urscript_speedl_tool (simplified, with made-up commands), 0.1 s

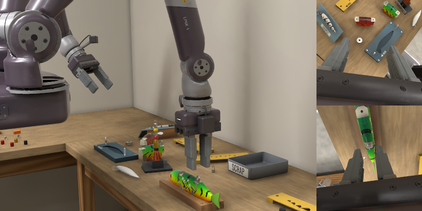R 83 349 1133, 0 100 0, 89 0 46, 26. L -196 246 1680, 61 71 -35, -50 1 -86, 71. Base. Camera 446, -1 18 98, 100 3 0

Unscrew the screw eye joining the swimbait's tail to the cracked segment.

right: speedl(in_tool([0.002, 0.000, 0.064, 0.00, 0.00, 0.00]), a=5)
right: rq_move(199)
left: speedl(in_tool([0.000, 0.000, 0.000, 0.00, 0.00, 0.00]), a=5)
left: rq_move(62)
set_base([0.000, 0.000, 0.00])
